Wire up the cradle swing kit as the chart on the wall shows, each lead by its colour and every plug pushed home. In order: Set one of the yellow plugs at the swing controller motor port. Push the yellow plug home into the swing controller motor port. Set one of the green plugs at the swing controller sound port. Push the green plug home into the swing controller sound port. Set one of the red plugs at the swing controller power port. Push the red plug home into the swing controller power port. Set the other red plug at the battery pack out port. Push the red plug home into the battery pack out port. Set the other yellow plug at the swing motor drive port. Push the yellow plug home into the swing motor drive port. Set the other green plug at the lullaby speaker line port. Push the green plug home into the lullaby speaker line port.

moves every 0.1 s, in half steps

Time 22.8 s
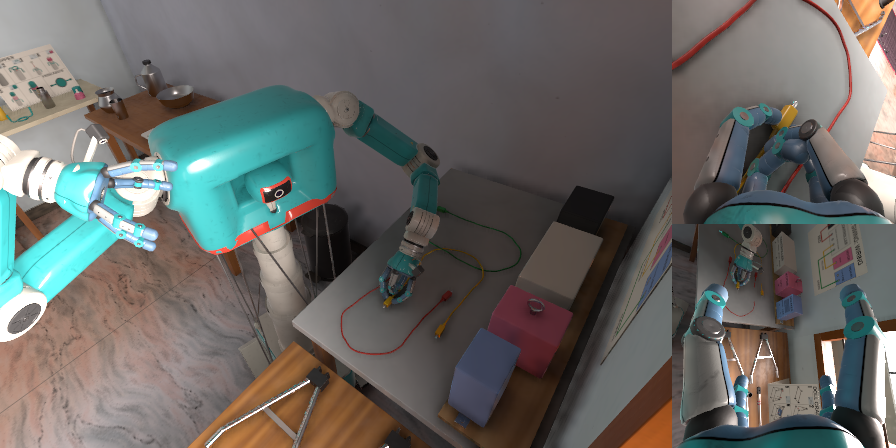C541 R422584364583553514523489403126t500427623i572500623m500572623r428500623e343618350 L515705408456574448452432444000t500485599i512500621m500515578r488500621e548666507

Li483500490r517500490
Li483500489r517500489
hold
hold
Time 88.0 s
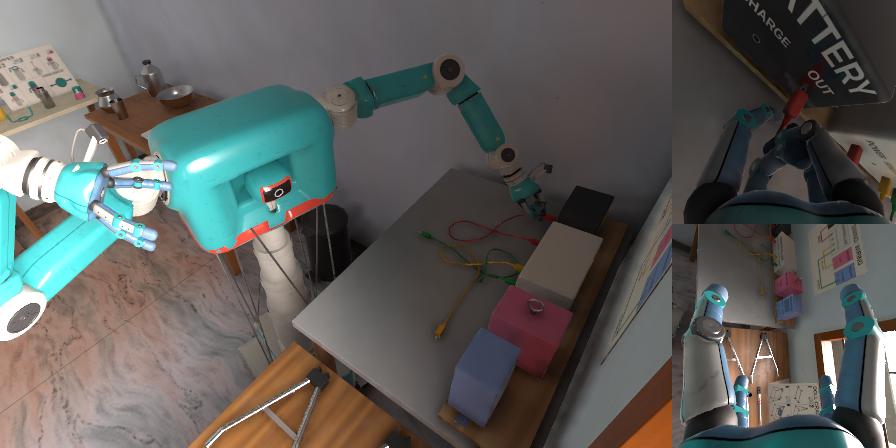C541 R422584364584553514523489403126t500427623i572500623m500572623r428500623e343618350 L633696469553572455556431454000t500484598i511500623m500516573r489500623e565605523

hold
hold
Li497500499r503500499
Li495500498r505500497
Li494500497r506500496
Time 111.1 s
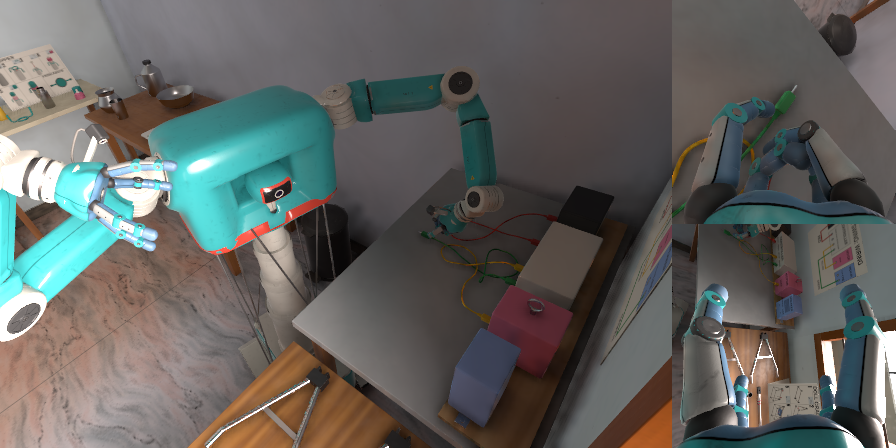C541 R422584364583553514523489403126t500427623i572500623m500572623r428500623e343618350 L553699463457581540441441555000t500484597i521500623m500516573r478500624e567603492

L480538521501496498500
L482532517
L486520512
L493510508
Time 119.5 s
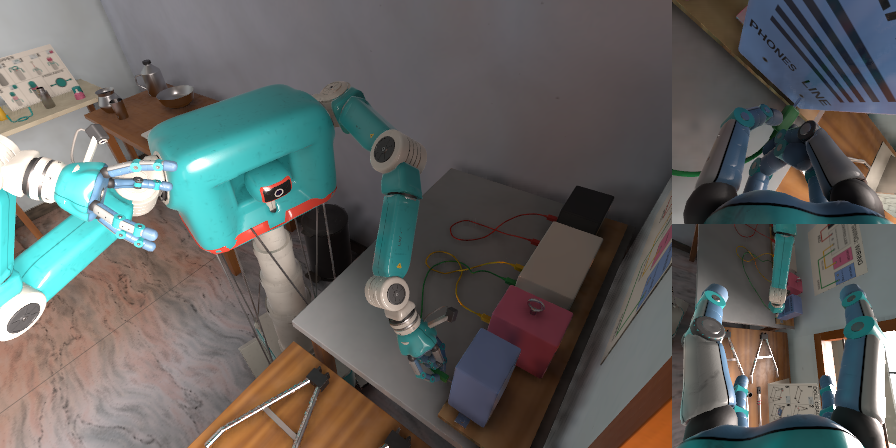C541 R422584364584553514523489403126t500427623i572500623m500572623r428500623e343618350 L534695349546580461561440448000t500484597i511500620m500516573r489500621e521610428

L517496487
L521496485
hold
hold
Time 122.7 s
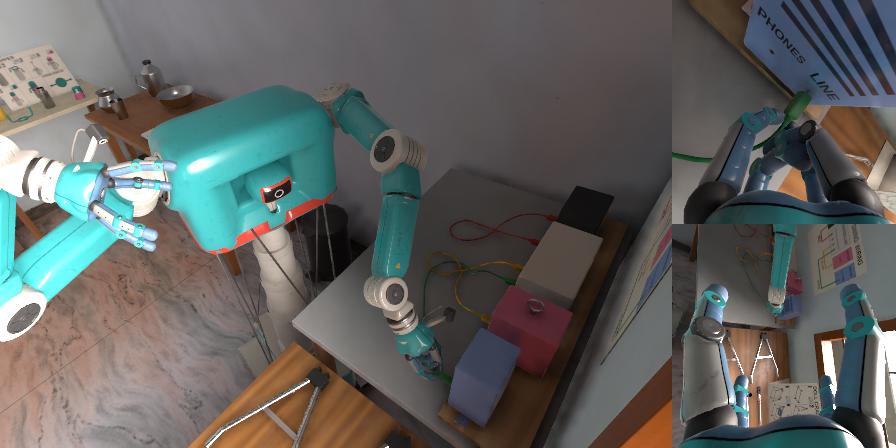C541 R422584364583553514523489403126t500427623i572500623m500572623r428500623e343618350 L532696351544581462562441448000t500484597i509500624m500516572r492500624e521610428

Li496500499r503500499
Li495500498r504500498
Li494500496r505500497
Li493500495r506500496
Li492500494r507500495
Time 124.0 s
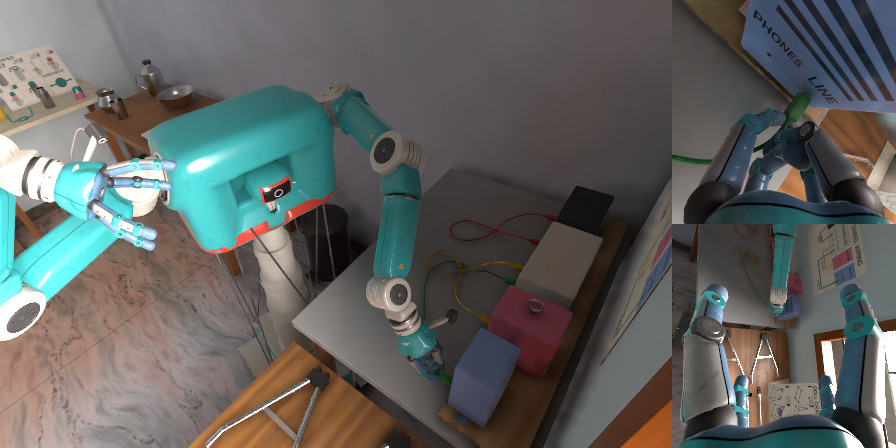C541 R421584364584553514523488403126t500427623i572500623m500572623r428500623e343618350 L533696350544582462562442447000t500484597i508500624m500515573r493500624e521611428

L534488483i498500501r502500501
Li497500500
L528488489i496500499r501500499
L518492494
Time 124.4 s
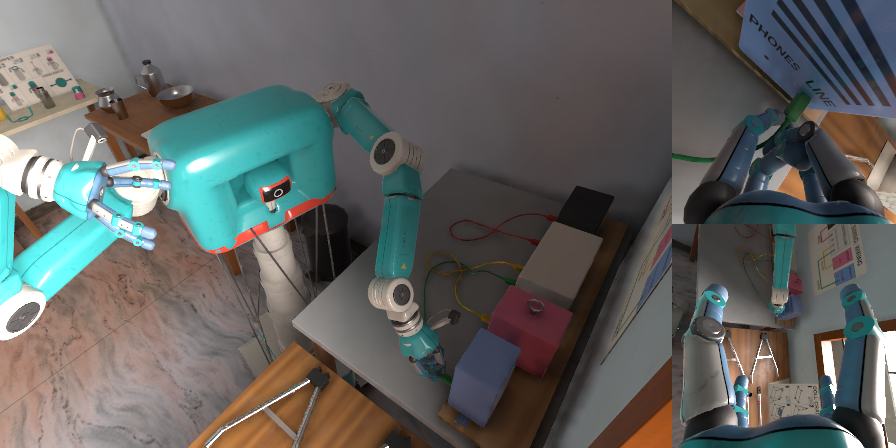C541 R421584364584553514523488403126t500427623i572500623m500572623r428500623e343618350 L534696349543582462562443446000t500484597i507500625m500516573r493500624e521612429

L508494498
L504496498
Li500500498r501500498
L505494499i503500499r502500497
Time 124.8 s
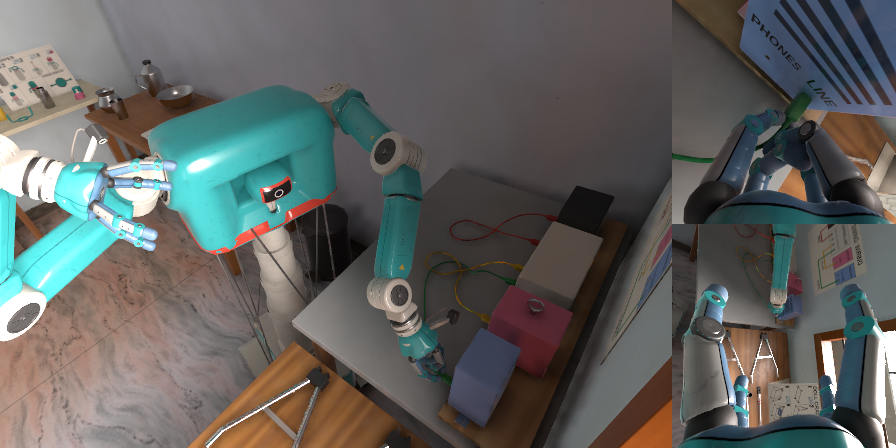C541 R422584364584553514523488403126t500427623i572500623m500572623r428500623e343618350 L533696349544581462562442447000t500484597i507500624m500516573r492500623e521611428

Li504500499
Li502500498r504500497
Li509500500r492500500
Li509500500r491500500
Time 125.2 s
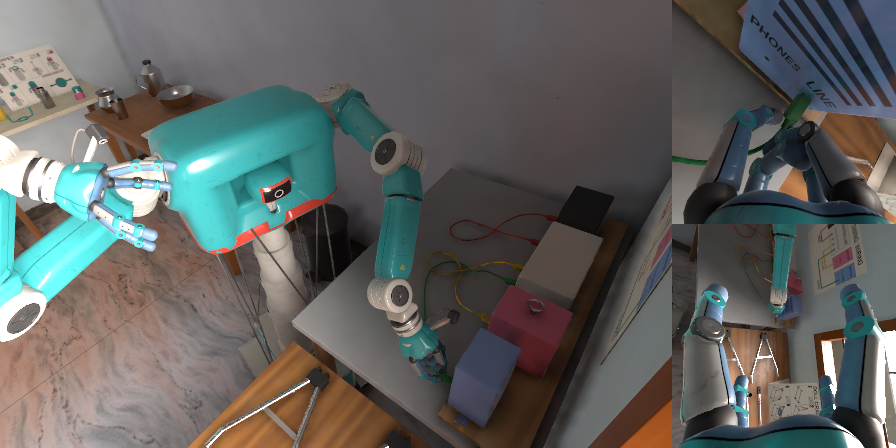C541 R422584364584553514523489403126t500427623i572500623m500572623r428500623e343618350 L534696349544581462562442447000t500484597i513500622m500515573r490500622e521611428

Li510500501r491500500
Li506500501r491500499
Lr491500500
Lr495500501
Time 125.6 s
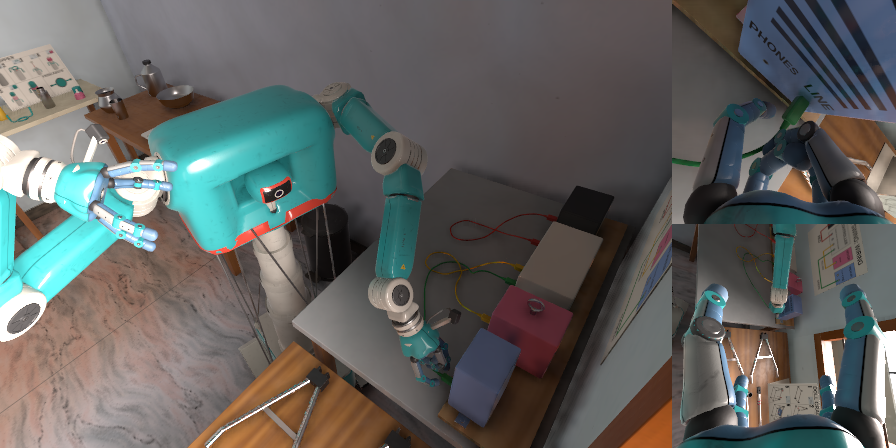C541 R422584364584553514523489403126t500427623i572500623m500572623r428500623e343618350 L534696349544581462562441448000t500484597i520500623m500516573r479500622e521611428

Li501500500
Li501500500r500500501
Li501500500
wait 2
L489478510t500515516i501500500m500474546r499500501
L476458520t500541525i510500500m500460549r491500501
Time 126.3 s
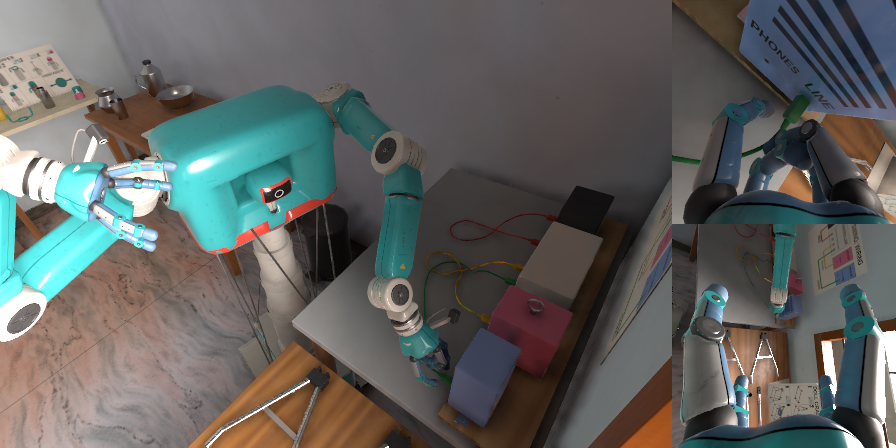C541 R422584363583553514523489403126t500427623i572500623m500572623r428500623e343618350 L533695350544581462562441447000t500487602i521500623m500517577r478500623e522609429

L464438532t500549521i518500500m500445546r483500500e504428505
L455428540t500540508i524500500m500444527r476500500e499416509
L449422546t500536502i527500500m500455507r473500500
L443422552t500532500i528500499m500464501r472500499
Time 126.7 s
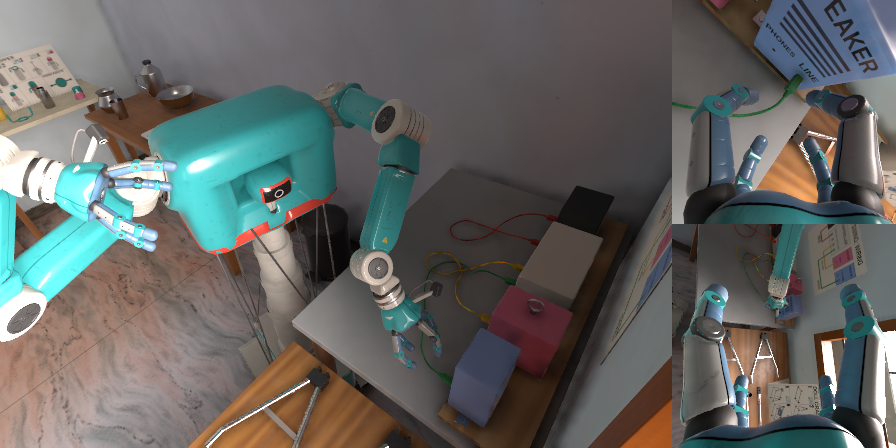C541 R422584364584553514523489403126t500427623i572500623m500572623r428500623e343618350 L524680358544581461562441448070t500542624i545500624m500459623r455500624e522592431

L442420554t500530499i528500499m500468500r472500499
L442422554
L440426553m500490499e480430521
L441432551
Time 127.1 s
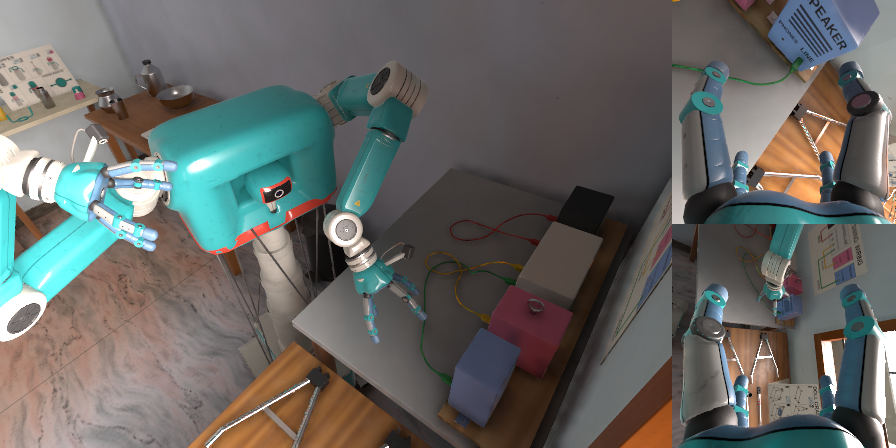C541 R422584364583553514523489403126t500427623i572500623m500572623r428500623e343618350 L511664369544581461562441448126t500572623i572500623m500427623r427500623e520576436

L450440544
L462454536
L479472520
hold
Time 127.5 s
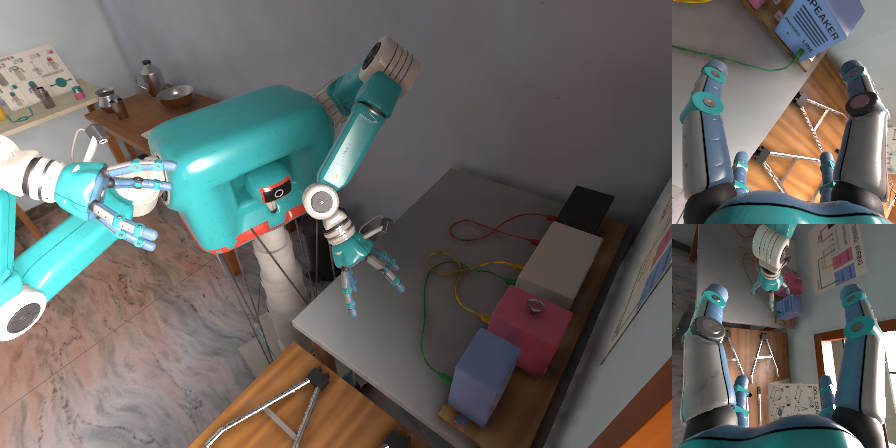C541 R422584364584553514523489403126t500427623i572500623m500572623r428500623e343618350 L503655376544581461562441448126t500573623i573500623m500427623r427500623e518567440

hold
hold
L499498502501500498500
hold
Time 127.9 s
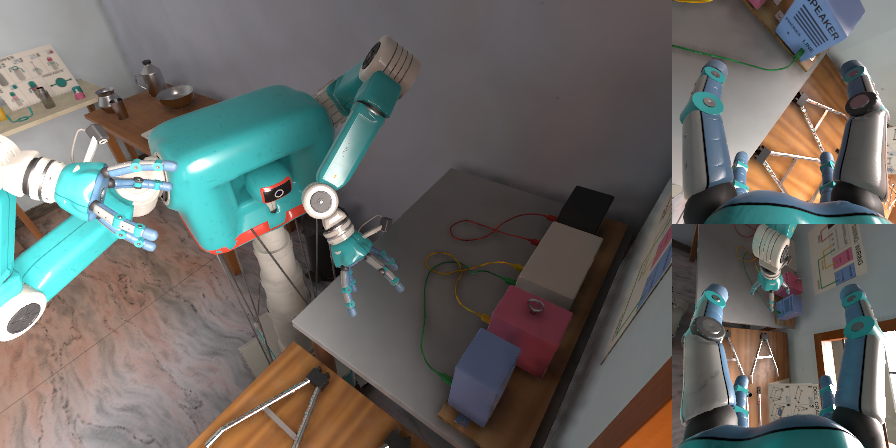C541 R422584364583553514523489403126t500427623i572500623m500572623r428500623e343618350 L503655376544581462562441447126t500572623i573500623m500427623r427500623e517567440

hold
hold
hold
hold
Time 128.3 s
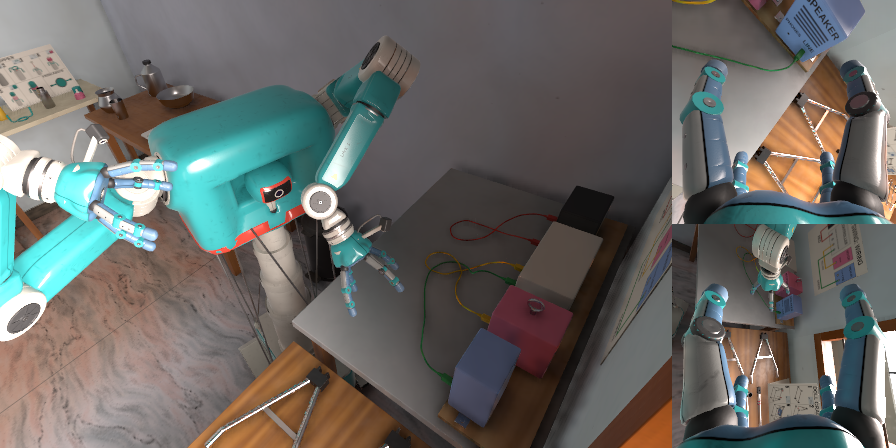C541 R422584364584553514523489403126t500427623i572500623m500572623r428500623e343618350 L503655376545581462561441447126t500572623i573500623m500427623r427500623e517567439

hold
hold
hold
hold
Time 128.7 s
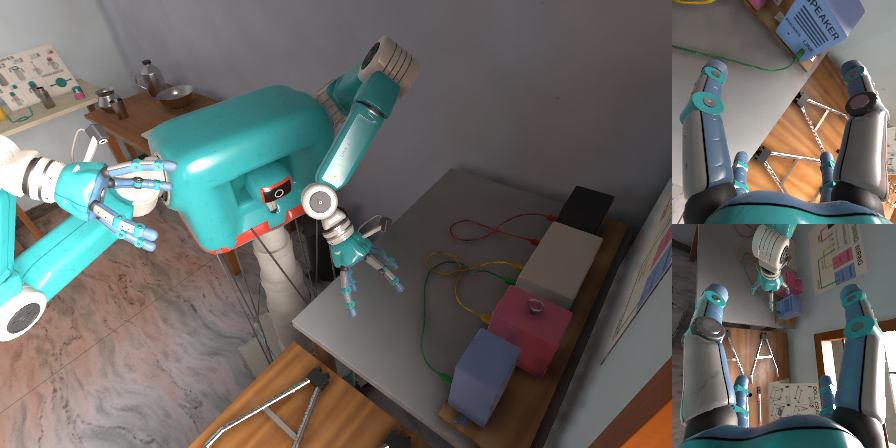C541 R422584364584553514523489403126t500427623i572500623m500572623r428500623e343618350 L503655376545581462561441447126t500572623i573500623m500427623r427500623e517567439

done
